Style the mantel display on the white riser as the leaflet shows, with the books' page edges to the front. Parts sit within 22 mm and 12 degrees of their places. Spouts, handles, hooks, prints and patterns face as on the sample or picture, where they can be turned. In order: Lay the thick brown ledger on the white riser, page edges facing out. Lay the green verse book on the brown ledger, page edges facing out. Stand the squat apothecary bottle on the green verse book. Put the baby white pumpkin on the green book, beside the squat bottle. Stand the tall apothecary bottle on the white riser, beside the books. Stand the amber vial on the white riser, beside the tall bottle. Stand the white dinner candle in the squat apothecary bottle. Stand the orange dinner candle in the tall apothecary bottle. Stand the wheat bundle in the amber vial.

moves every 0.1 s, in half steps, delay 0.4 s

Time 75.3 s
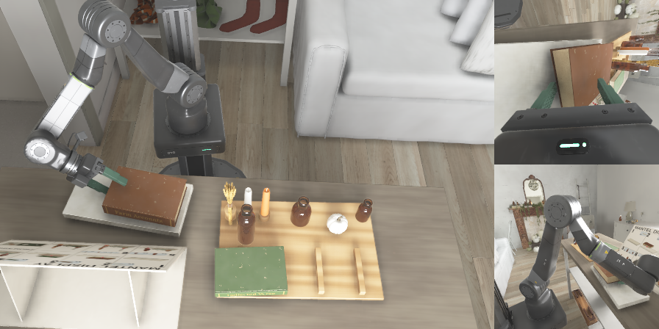C554 R413777430575566489565425491080e413688498

R521474489464486501500
R523476488462486502500
R526478489463488503500
R529480487463488503500
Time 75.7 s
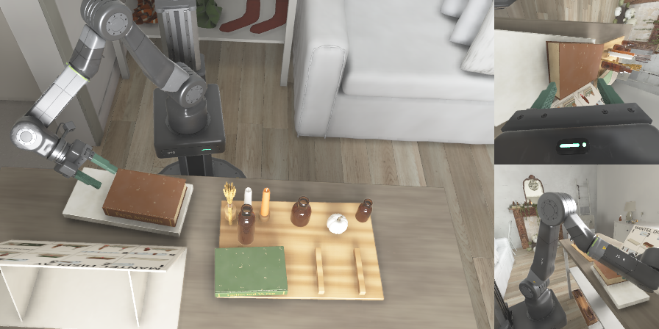C554 R410767430576563483565425510080e414686502

R531482486463488503500
R530484484463488503500
R532484483463490503500
R535486484463490503500
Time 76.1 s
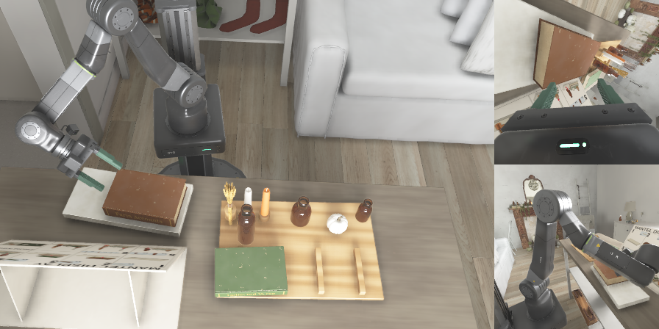C554 R414762427577558474564432536080e418684504

R535488484464490505500
R535488484463492506500
R535488484463492506500
R536490483463494508500
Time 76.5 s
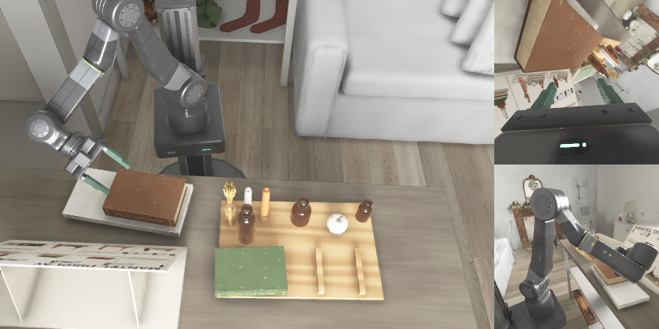C554 R421759423578552466561447559080e421682506

R538492482463494508500
R538492482463496508500
R537494481463496510500
R538494482464496512500
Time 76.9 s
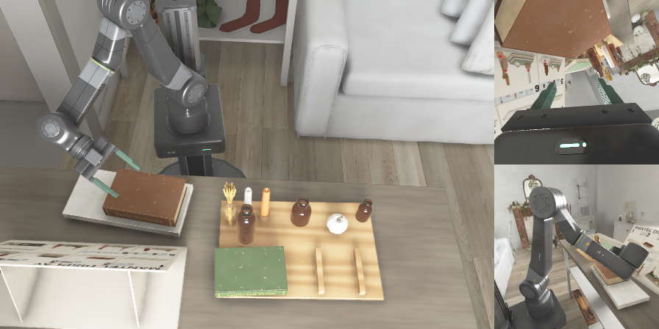C554 R428756419579545457558469575080e425681507

R540496481464498512500
R542496480464500512500
R542496480464500514500
R542498480465500516500
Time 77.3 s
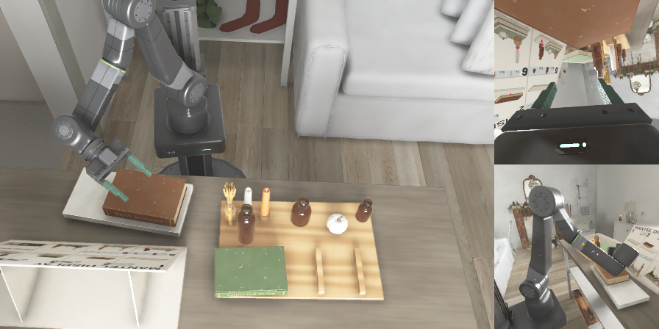C554 R436755415577537449557495582080e429680507

R543498478466500518500
R544500477467502519500
R545502479468504521500
R545502479468504521500
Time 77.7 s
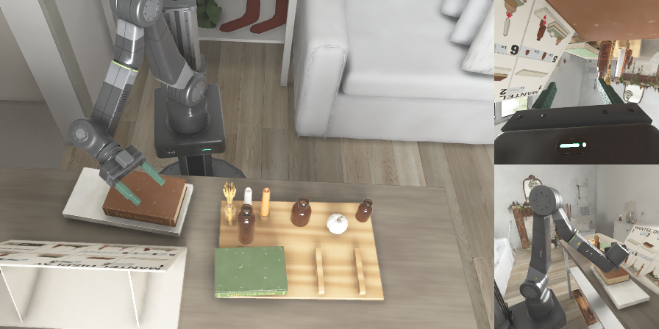C554 R445754410575530440555523580080e433679507

R547504478469504523500
R548506475471504526500
R549508477474504527500
R549510477475504529500
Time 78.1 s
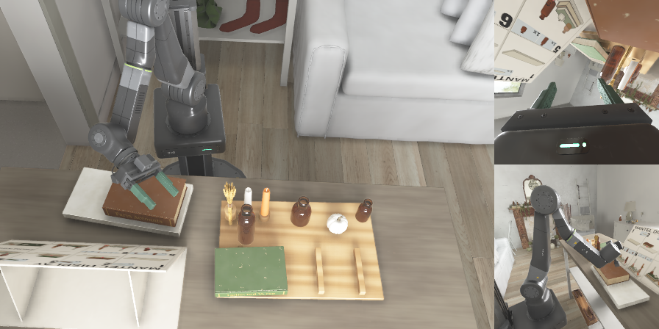C554 R454755405569525432551550570080e438679506

R549514477478506532500
R551516476479504533500
R551516476482502534500
R549518477485502535500
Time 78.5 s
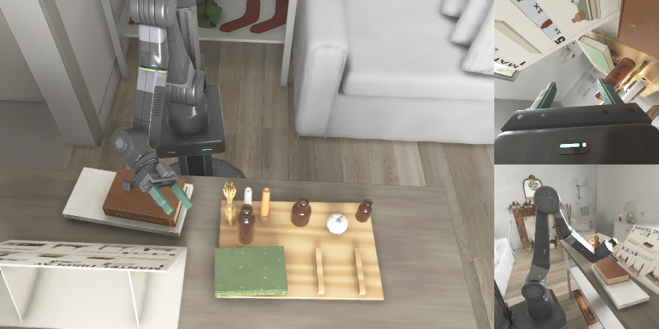C554 R465756399563522426540572556080e444679504

R545520479489502535500
R542522480491500534500
R533518485493498526500
R523514492496498518500
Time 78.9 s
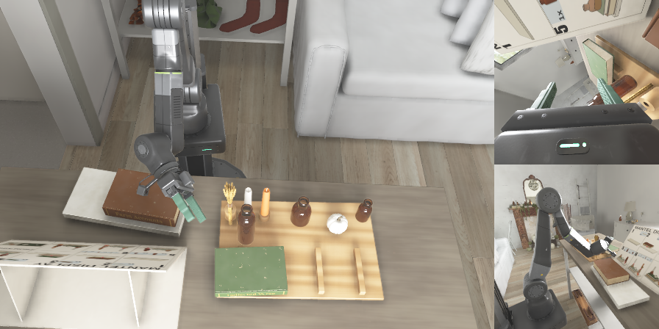C554 R476760394555526421521588543080e451679502

R510506497498500510500
R504500500500500504500
hold
hold
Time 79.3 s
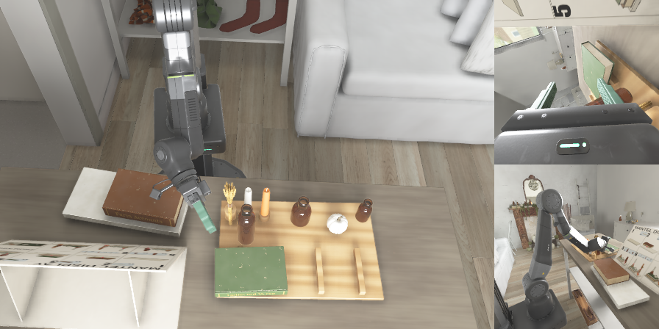C554 R484765390549532419501593537080e457680500

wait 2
R496500502
R496500500
hold
R498498501
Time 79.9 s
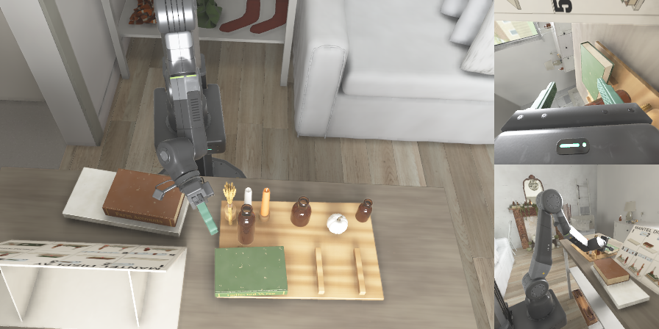C554 R485765389548534419498593537080e458680500

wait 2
R502514499497502499530
R503532494496502500500
R506538490494502501500
R506536490494504501500
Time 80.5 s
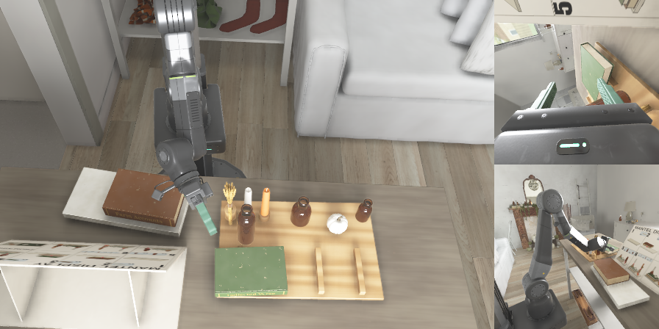C554 R485766389548534419498593537080e458680500

R503532494
R503524496497502499500
R502512499
R501504502
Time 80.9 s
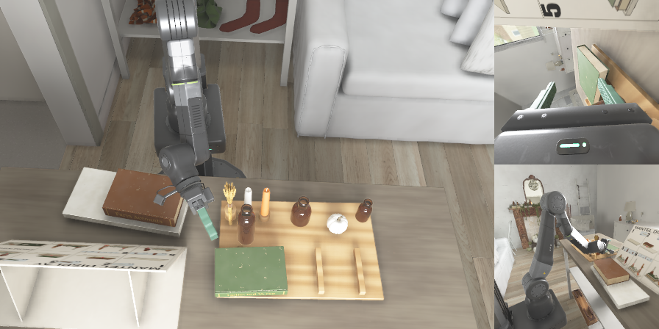C554 R485771387547531418498594535092e460682494

hold
hold
R504502491
R512504480
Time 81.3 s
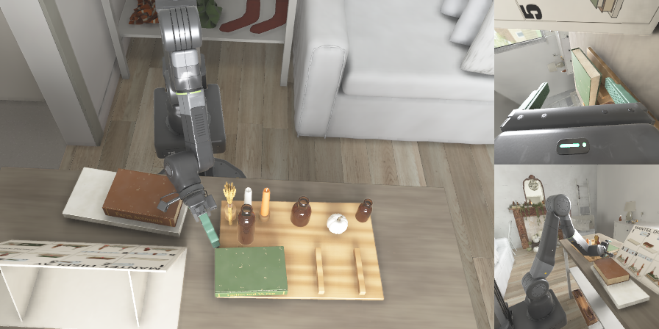C554 R486777386546529416499595532110e462685489

R516506474
R514504475
R511506478
R510504481
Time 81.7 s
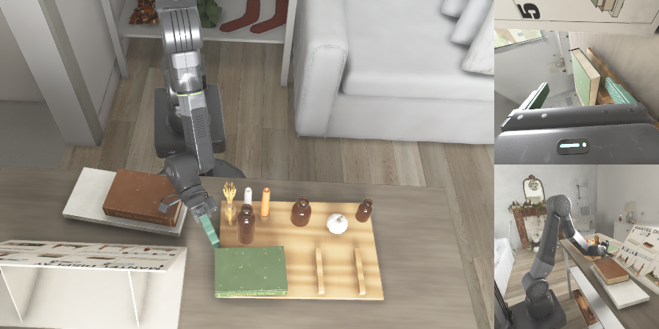C554 R487777385546529416499595533110e462685488

hold
R502498499
hold
hold
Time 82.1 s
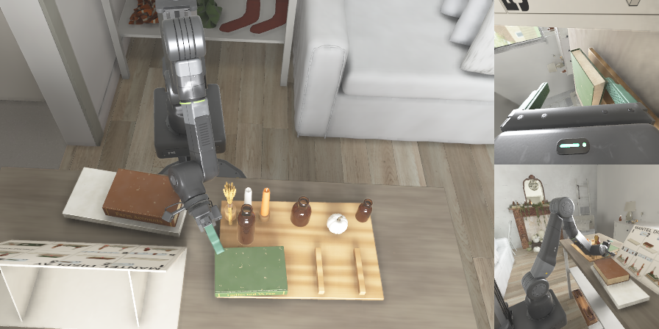C554 R490779379546530416499595533110e464688484

R499498503498500501460
R499498503500500500460
R499498503500500500460
hold
R501498502500500500460
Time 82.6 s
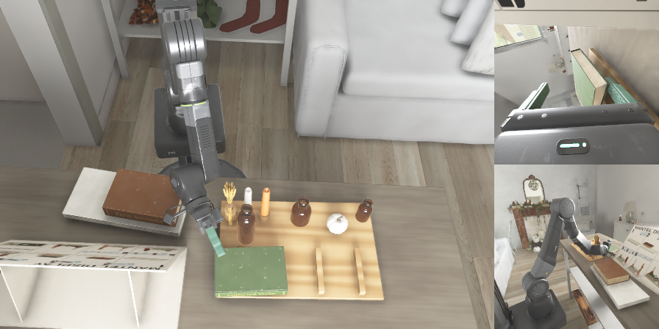C554 R491779378546529416499595532110e465689483

R501498502500500500460
R499498503500500500460
R499498503500500500463
hold
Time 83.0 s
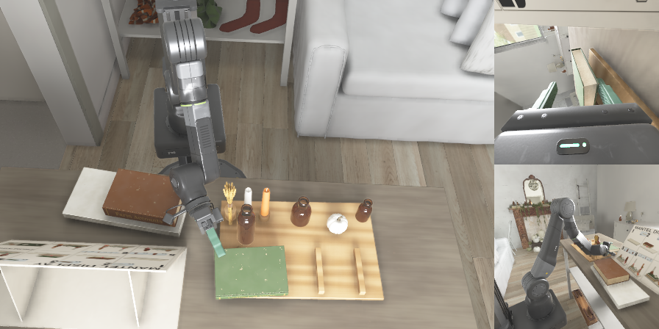C554 R491779378545529416498595532066e465689483

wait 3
R496482500
R493466499
R487446498
R479436495495498496500
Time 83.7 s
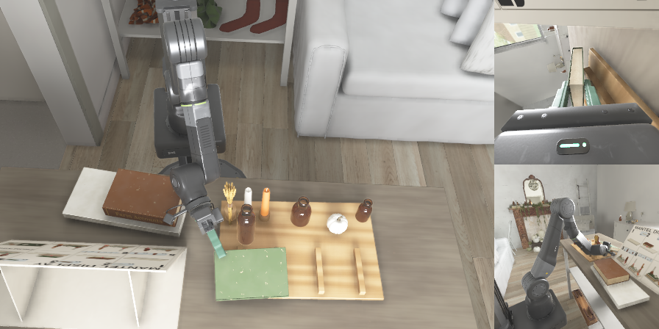C554 R491779378545529416498595532029e465689483

R473428496495494496500
R470428500495492496500
R475442504498494496500
R485460506498496496500
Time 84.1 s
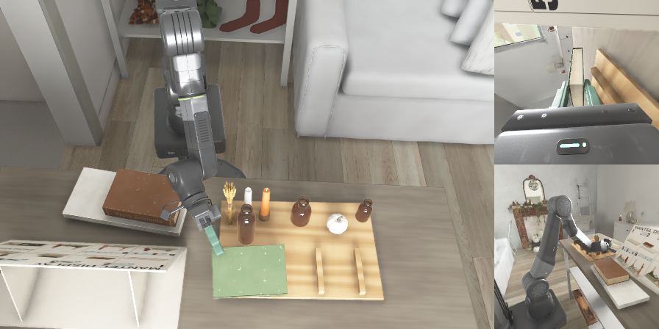C554 R489772377545531416497594533029e463686487

R495478503
hold
hold
hold
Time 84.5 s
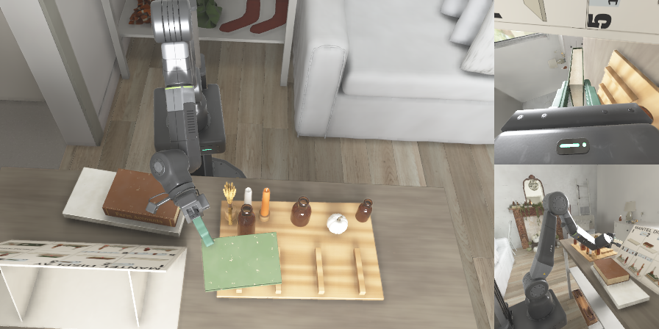C554 R483759377550530419496594532029e457683493

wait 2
R494478505496498497500
R487456514496494497500
R480430526498490496500
R476414535498488496500
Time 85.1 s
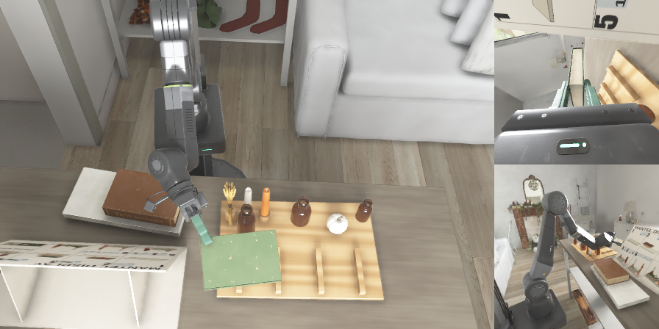C554 R483758377550529419496595532029e456682495

R472408551496490497500
R468412564496492497500
R460422575
R450438581496502497500
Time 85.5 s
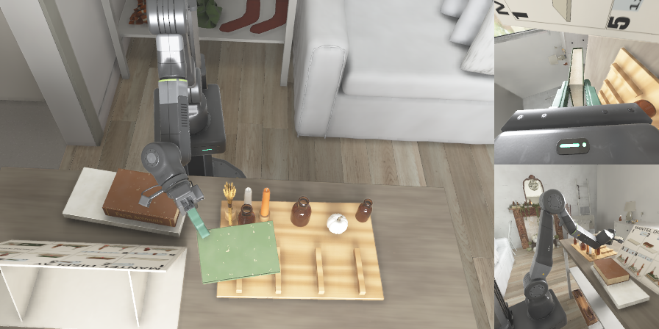C554 R481750379554529421495595531029e453680500

R436462581495510496500
R424486578495518496500
R414510569496526497500
R410526561496530497500
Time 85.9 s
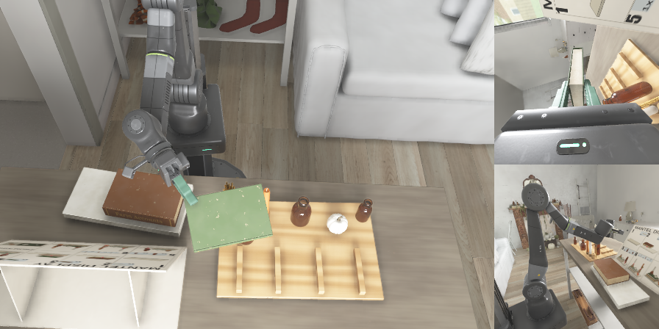C554 R473732392559529424493595530028e449675517

R407542551497530499500
R406552545499530498500
R409562541499526498500
R414566543499522498500
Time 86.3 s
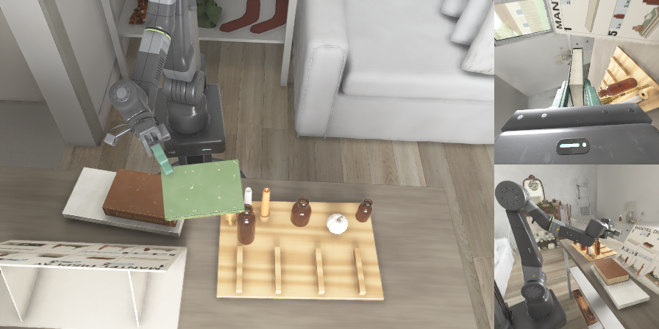C554 R460728407552527419496596529028e451673536

R421572548499516498500
R430572552498510496500
R443568555
R454560555
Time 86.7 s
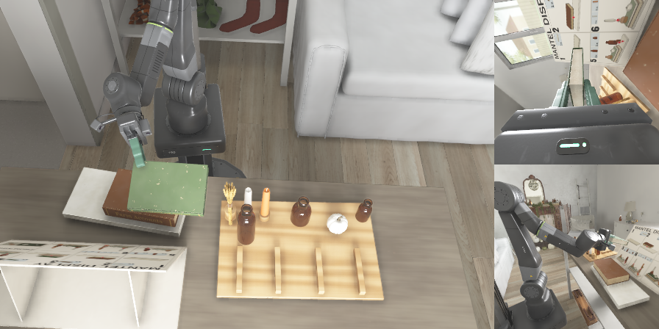C554 R438739419531526409503596528028e453673540

R469544545
R482528530499502498500
R492512515
hold
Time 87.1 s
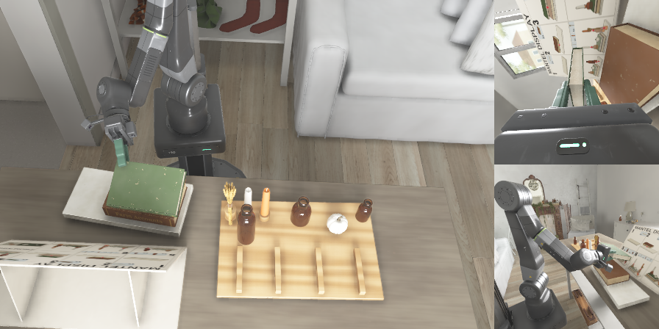C554 R424752429524526407506596528028e449674533

hold
hold
R500498500
hold
